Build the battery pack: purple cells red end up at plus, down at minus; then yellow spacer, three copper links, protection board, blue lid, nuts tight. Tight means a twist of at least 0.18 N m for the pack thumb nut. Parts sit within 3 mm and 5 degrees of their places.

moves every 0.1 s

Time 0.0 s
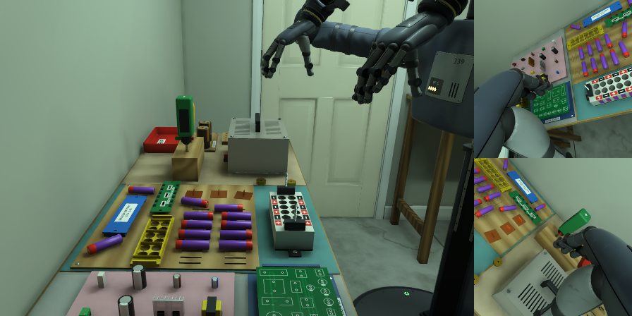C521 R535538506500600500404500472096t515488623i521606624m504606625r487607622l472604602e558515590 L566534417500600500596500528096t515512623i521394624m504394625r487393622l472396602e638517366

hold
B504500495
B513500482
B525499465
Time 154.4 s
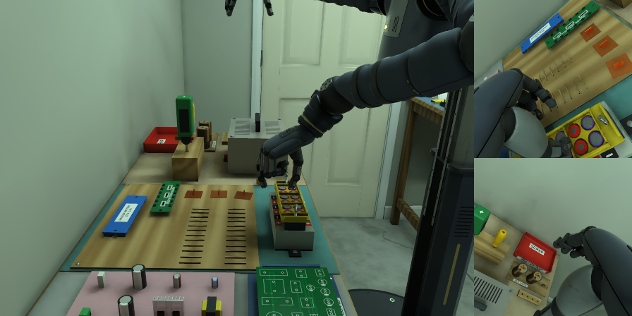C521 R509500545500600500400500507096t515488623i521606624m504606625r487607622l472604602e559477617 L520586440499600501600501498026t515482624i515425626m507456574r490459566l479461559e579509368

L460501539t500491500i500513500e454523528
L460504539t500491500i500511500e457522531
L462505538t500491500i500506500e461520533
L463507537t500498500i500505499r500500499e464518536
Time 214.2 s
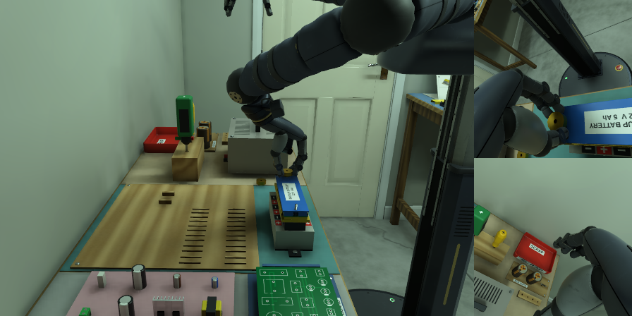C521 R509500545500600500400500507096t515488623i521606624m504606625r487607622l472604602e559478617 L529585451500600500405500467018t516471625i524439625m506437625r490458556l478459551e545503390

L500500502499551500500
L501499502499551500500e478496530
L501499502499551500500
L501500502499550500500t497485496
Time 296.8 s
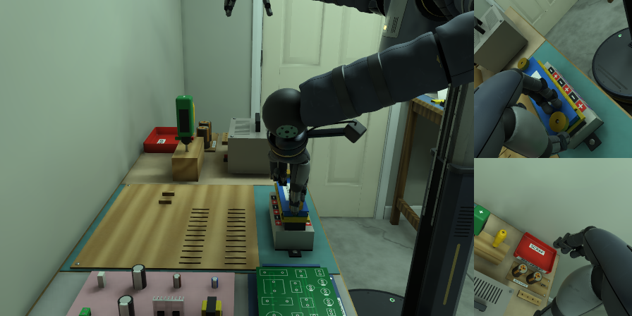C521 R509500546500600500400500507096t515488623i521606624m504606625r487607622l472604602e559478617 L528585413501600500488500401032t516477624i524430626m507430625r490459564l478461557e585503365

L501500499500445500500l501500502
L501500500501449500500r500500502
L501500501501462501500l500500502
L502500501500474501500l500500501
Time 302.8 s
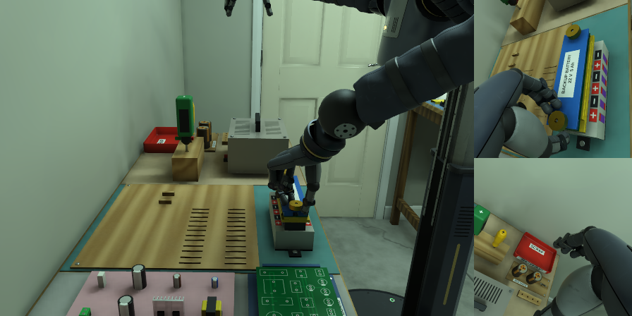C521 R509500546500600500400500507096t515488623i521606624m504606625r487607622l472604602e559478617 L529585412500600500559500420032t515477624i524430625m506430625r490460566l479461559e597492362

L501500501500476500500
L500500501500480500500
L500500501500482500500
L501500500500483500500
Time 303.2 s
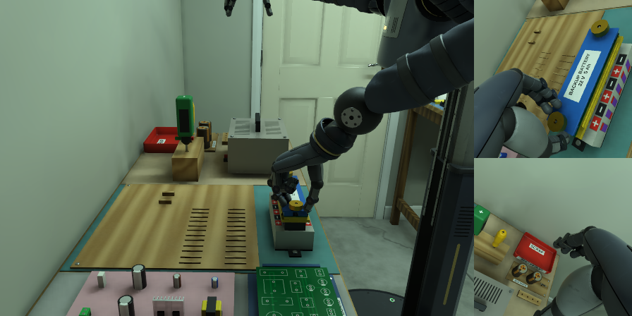C521 R509500546500600500400500507096t515488623i521606624m504606625r487607622l472604602e559478617 L529585413500600500580500440032t515477624i524430625m506430625r490460566l479461559e599489362

L501500500500483500500
L500499500500481500500t500496500i500505500m500504500
L499500500500478500500
L499500500500477500500i500505500m500504500
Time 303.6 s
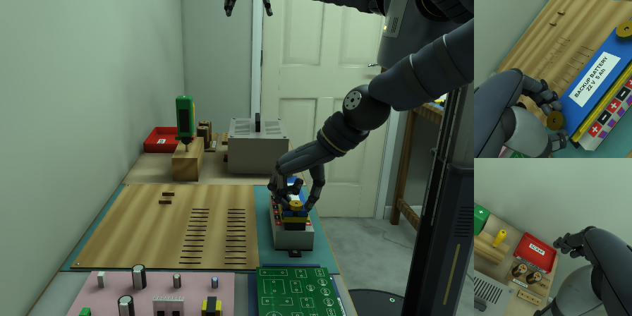C521 R509500546500600500400500507096t515488623i521606624m504606625r487607622l472604602e559478617 L529585413500600501594500466025t516473624i524434625m506433625r490460566l479461559e600489362

L499499500500476500500t499497500i500505500m500505500
L499499500500477501500t499497500i500505500
L499500500500485501500t500497500i500505500m500499500
L500500499500494500500t501498499i500501499m500502499
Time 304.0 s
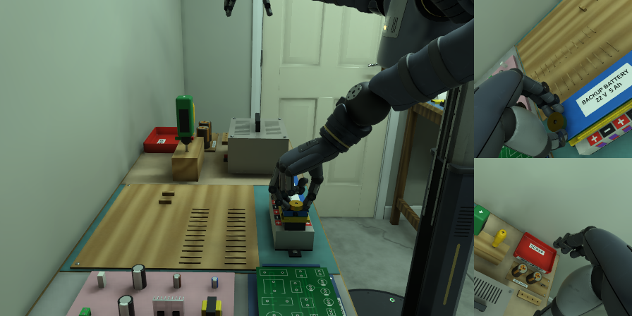C521 R509500546500600500400500507096t515488623i521606624m504606625r487607622l472604602e559478617 L528585413500600501600501492021t514473624i524438626m507434626r490460566l479461559e599491362

Lt502492498i499502499m499504498r500500498l500500499
Lt502490497i499503498m499506498r500500497l501500497
L500500500i499505499
Lt501491498r500500497l501499497
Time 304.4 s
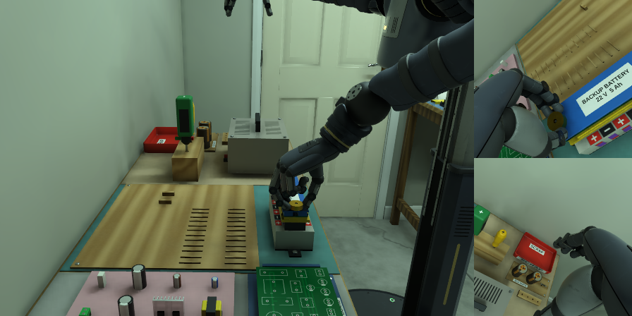C521 R509500546500600500400500507096t515488623i521606624m504606625r487607622l472604602e559478617 L529585413500600501600500492019t515471624i524438625m506435625r490460563l479461557e598491362

L500500500500505500500t501486497i499507498m500507498r500500497l501500497
L500500500500516500500t502478493i498511496m500511496
L501500500500525500500t502477492i498512496r500500497l500500498
L501500500500527500500t501475491i498513496m500512495l500500498
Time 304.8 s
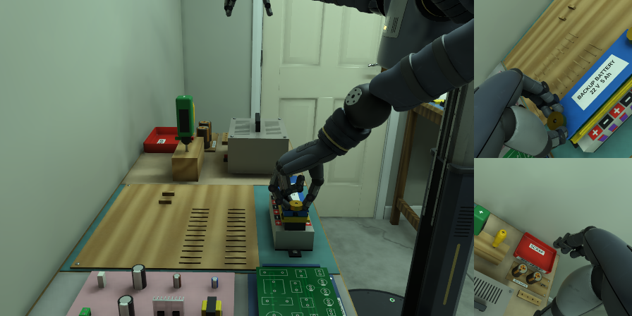C521 R509500546500600500400500507096t515488623i521606624m504606625r487607622l472604602e559478617 L529585413500600500594500467017t516470624i524439625m506436625r490460560l479461554e600490362

L500500500500523500500t501477492r500499497
L500500500500519500500t501478492i498512496m500512496l500499498
L500500500500518500500m500511496
L500500500500518500500
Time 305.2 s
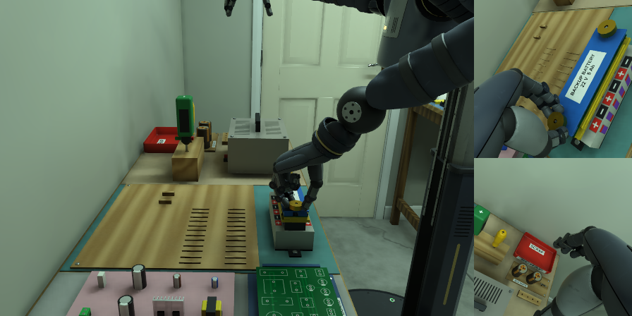C521 R509500546500600500400500507096t515488623i521606624m504606625r487607622l472604602e559478617 L529585413500600500581500441017t517470624i524439625m506437625r490459557l479460552e599489362

L500500500500518500500t500477492r500499499l500499499
L500500500500520500500
L500500500500523500500t499476491m499512495l500499499
L500500500500524500500r499499499
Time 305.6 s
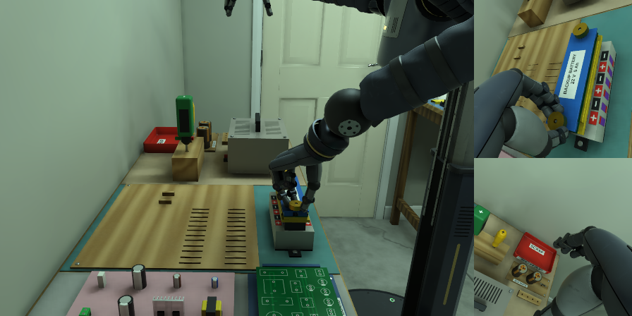C521 R509500546500600500400500507096t515488623i521606624m504606625r487607622l472604602e559478617 L529585413501600500563500422017t517470624i524439625m506437625r490458556l478459551e598491362

L499500500500526500500t500473489i498514495m499513494
L499500500500534500500t500470487i498515494m500514493r499499499
L499500501500542500500t500468486i497516493m500515493r500499500
L499500501500545500500
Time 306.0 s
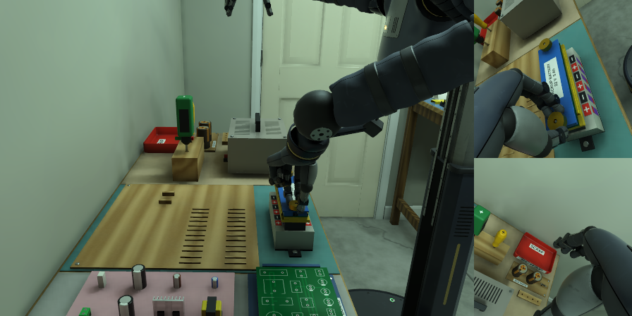C521 R509500545500600500400500507096t515488623i521606624m504606625r487607622l472604602e559478617 L529585413501600500511500401016t517470624i524440625m506437625r490457556l478458551e593498363

L499499501500546500500i497515494
L499500501500547500500e469524512
L499500502500547500500
L499499502499546500500
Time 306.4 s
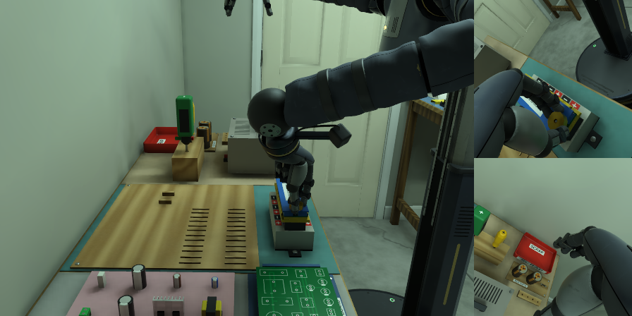C521 R509500545500600500400500507096t515488623i521606624m504606625r487607622l472604602e559477617 L529585412500600501446500416016t518470624i524439625m506438625r490457556l478458551e581507367

L499499502499546500500t498469486m499514494
L500500502499546500500e469509516
L500500502499544500500
L500499502499535500500t494469486
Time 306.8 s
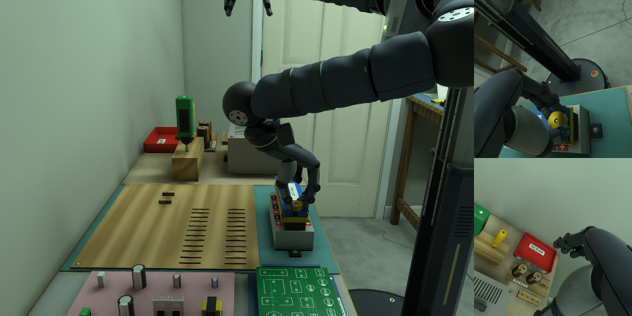C521 R509500545500600500400500507096t515488623i521606624m504606625r487607622l472604602e559477617 L529585413500600500406500465015t521469624i524438625m506439625r490457556l478458551e570512373

L500499502499523500500
L500499501499512500500
Lt491469486i497517493
hold
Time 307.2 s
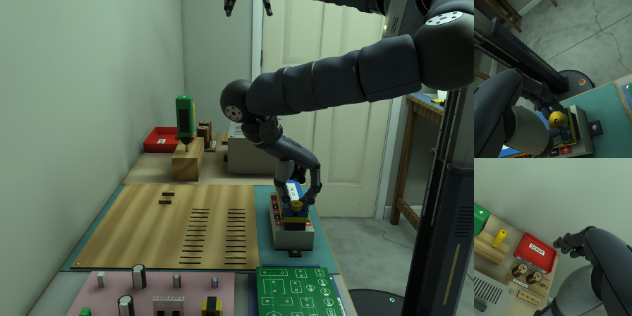C521 R509500545500600500400500507096t515488623i521606624m504606625r487607622l472604602e559477617 L529585412500600500402500479015t521469624i523438625m505439625r490457556l478458551e567513375

hold
L500499502500514500500t490470486
L500499502500526500500
L500499502499520500500
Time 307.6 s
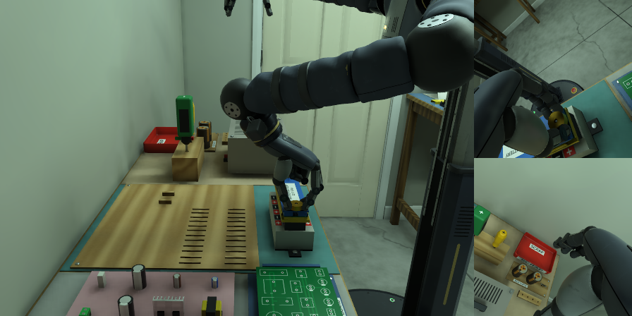C521 R509500545500600500400500507096t515488623i521606624m504606625r487607622l472604602e559477617 L529585412501600500400501500015t521469624i522438625m505439625r490457556l478458551e565514376

Lt489470486
hold
Lt488470486i499518493
L500498502500499501500
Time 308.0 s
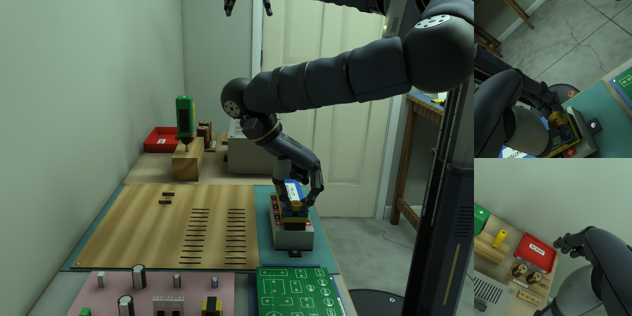C521 R509500545500600500400500507096t515488623i521606624m504606625r487607622l472604602e559477617 L529585412501600500400501502015t520469624i523438625m505439625r490457556l478458551e565514377

L500491502500488501500t487470486
L501482502499478501500t494477491i498513496m500510496
L501477503499483500500t498492498i498504499m500504498
L501476502499493500500t509510503i500494501m500499499
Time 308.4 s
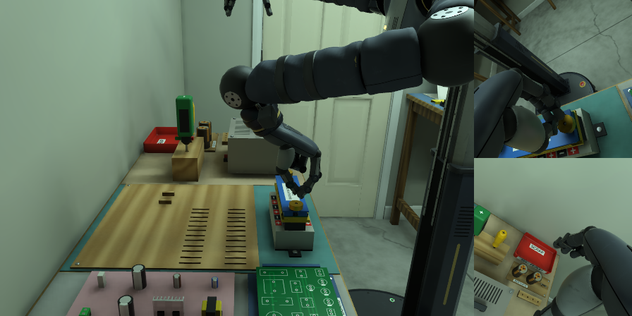C521 R509500545500600500400500507096t515488623i521606624m504606625r487607622l472604602e559477617 L529579413501600500402501480000t513455619i523446623m505443623r490457556l478458551e567511374

L500469501t504524506i502486503m500486502r500502503l500501504
L499460499t502527504i500480502m500480502r500502506l500501503
L499459499500500500500t498522502i500479501m501481501r500501504l501502506e503483494
L500463499r500500502l500501503
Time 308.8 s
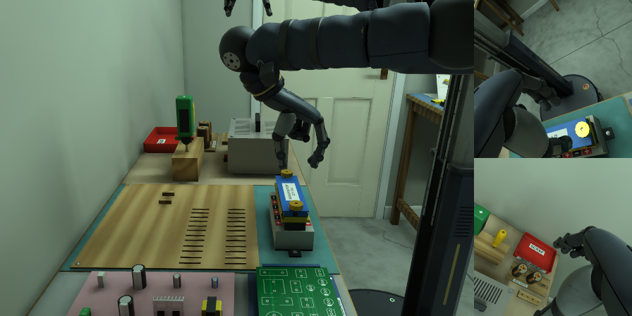C521 R508500546500600500400500507096t515488623i521606624m504606625r487607622l472604602e559477617 L528564413500600500402500479042t517482625i524426626m506424625r490459561l478460554e568506372

L501472500t499506500r500500502
L501482501l500500502
L500492500r500500502
Lr500500502
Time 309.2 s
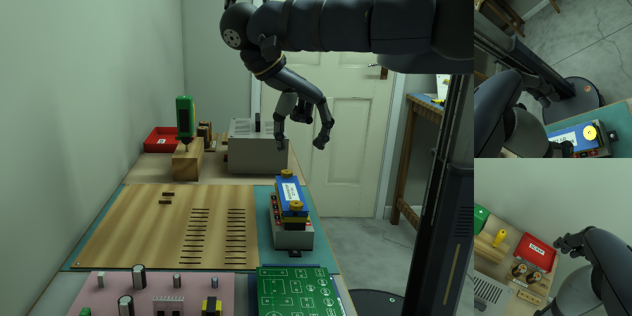C521 R509500546500600500400500507096t515488623i521606624m504606625r487607622l472604602e559477617 L529556413500600499402500479055t516488625i524418626m506419625r490459563l478461558e569503372

Lr500500502l501500502
Lr500500502
hold
Lr500501501
L500500501r500501501
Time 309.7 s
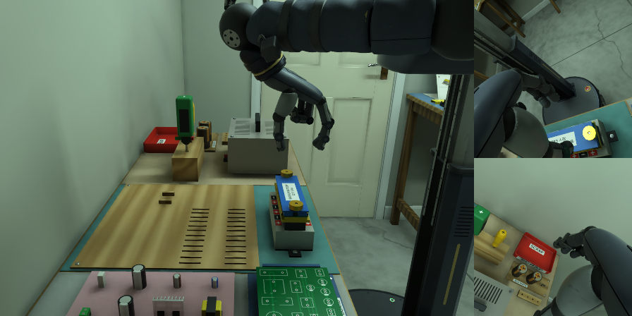C521 R509500546500600500400500507096t515488623i521606624m504606625r487607622l472604602e559477617 L529556413501600499402500479055t515488625i524418626m506419625r490459565l479461559e569503372

hold
hold
L501500500
hold
hold
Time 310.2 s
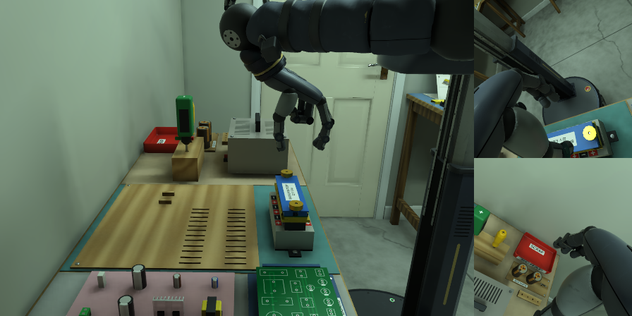C521 R509500546500600500400500507096t515488623i521606624m504606625r487607622l472604602e559477617 L529556413501600499402500479055t515488625i524418626m506418625r490460566l479461559e569503372

L500500500
hold
hold
hold
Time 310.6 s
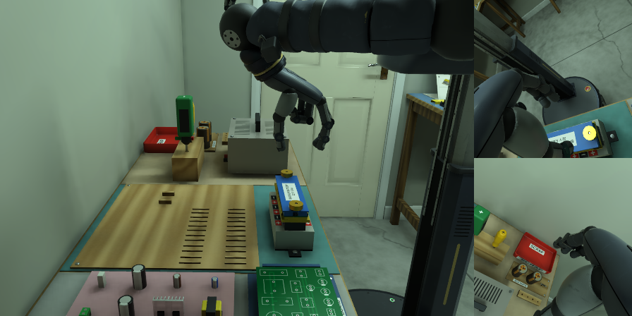C521 R509500546500600500400500507096t515488623i521606624m504606625r487607622l472604602e559477617 L529556413501600499402500479055t515488625i524418626m506418625r490460566l479461559e569503372

hold
hold
hold
hold
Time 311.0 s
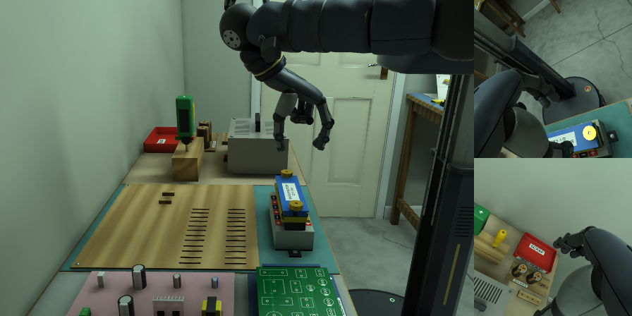C521 R509500546500600500400500507096t515488623i521606624m504606625r487607622l472604602e559477617 L529556413501600499402500479055t515488625i524418626m506418625r490460566l479461559e569503372

done
